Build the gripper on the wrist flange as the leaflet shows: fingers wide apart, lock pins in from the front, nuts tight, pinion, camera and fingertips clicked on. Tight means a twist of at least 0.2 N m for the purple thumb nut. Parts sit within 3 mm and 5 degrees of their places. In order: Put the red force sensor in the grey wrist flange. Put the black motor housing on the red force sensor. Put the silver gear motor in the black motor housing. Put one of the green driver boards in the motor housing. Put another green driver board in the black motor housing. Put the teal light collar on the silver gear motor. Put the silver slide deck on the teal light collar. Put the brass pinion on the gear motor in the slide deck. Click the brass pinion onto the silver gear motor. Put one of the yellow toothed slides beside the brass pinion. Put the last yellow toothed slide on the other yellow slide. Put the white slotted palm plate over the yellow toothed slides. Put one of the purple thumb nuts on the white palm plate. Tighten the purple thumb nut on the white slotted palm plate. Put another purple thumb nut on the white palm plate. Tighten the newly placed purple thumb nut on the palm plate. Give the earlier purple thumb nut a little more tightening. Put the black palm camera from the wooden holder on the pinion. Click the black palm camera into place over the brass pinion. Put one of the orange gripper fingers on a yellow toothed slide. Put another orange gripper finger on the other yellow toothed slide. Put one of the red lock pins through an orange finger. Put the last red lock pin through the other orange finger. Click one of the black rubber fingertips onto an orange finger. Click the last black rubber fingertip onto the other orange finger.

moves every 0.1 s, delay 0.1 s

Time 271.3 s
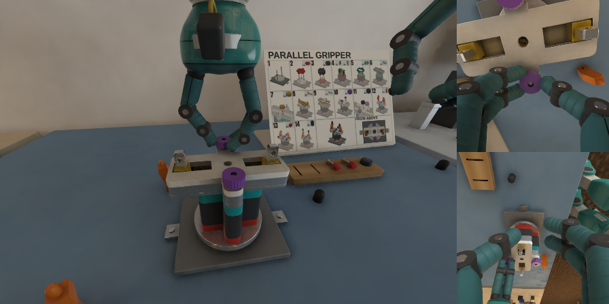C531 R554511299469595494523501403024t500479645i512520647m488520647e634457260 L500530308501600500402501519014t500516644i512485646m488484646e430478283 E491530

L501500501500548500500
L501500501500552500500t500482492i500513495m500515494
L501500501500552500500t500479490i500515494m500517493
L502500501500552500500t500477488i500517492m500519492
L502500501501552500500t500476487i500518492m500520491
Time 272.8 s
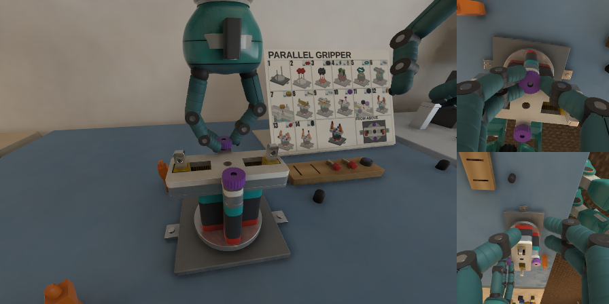C530 R548506297469595494523501403024t500479645i512520647m488520647e628451259 L495525307501600500600499504013t500515644i512485646m488484646e425468282 E491530

L500499498500552500500
L500499498501552500500
L499499498501553500500
L499499499500553500500
L499499499500553500500
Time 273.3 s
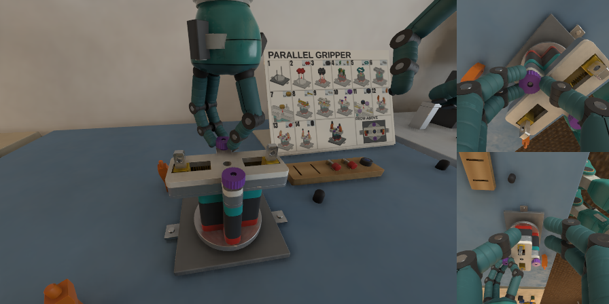C531 R554511299469595494523501403024t500479645i512520647m488520647e634457260 L501530307501600500559500419013t500515644i512485646m488484646e430473283 E491530

L499499499500553500500
L499499500500553500500
L499499500500550500500
L499499500500542500500
L500499500500530500500
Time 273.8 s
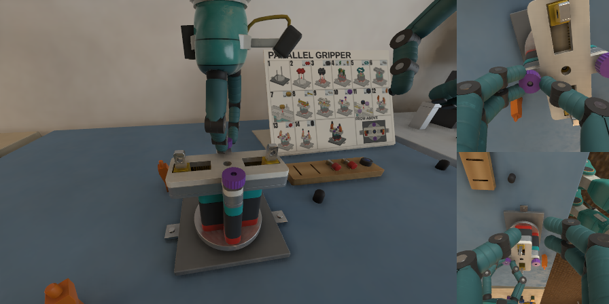C531 R554511299470595494523501403024t500479645i512520647m488520647e634457260 L500530307501600500472500404013t500515644i512483646m488486645e429472283 E491530

L502499500500515500500t500477488i500521491m500517492
L502499499500505500500
hold
hold
hold
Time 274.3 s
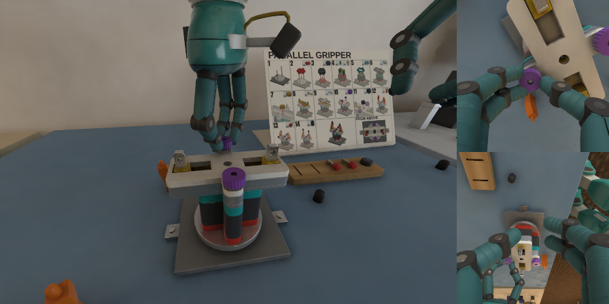C531 R554511299469595494523501403024t500479645i512520647m488520647e634457260 L500530307501600500460500408013t500515644i512483646m488487645e429472283 E491530

L503499499500506500500
L502499499500512500500m500515494
L502499499500522500500
L502499500500530500500
L503499499500530500500i500523490
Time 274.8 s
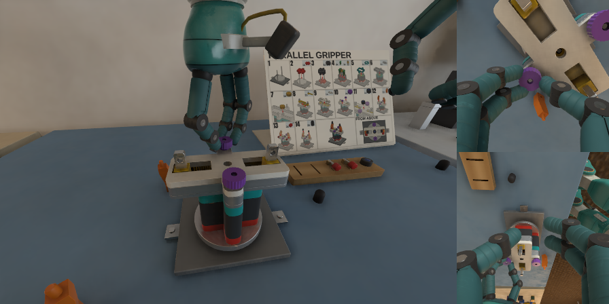C531 R554511299470595494523501403024t500479645i512520647m488520647e634457260 L500530308501600500435501424011t500515644i512482646m488490645e429472283 E491530

L503499498500524500500i500524490m500510495
L504499497500514500500
Li500526489m500506497
hold
hold
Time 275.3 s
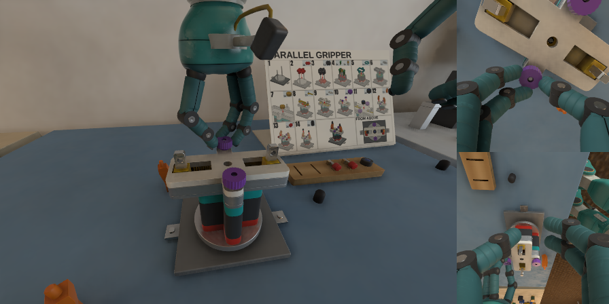C530 R548506297470595494524501403024t500479645i512520647m488520647e628451259 L494525307501600501420501440011t500515644i512481646m488493644e423466281 E491530

hold
Lt500487495i500515495m500503499
Lt500499500i500502500m500501500
Lt500501500i500499500m500499500
Lt500502500i500498500m500498500
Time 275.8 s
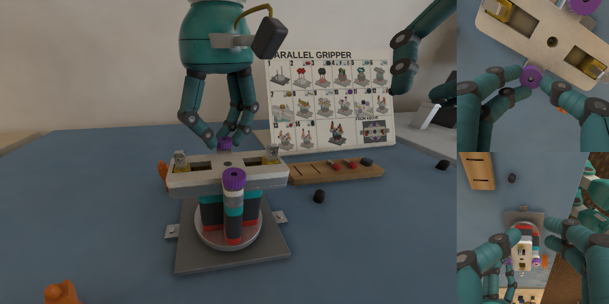C530 R548506297470595494523501403024t500479645i512520647m488520647e628451259 L494525307501600501420501440014t500517645i512480647m488491645e423466281 E491530

L503500496t500503499i500497499m500496499
Lt500505500i500496500m500491500
Lt500506501i500497500m500488501
Lt500504501i500499500m500488501
L500498499i500501500m500490501
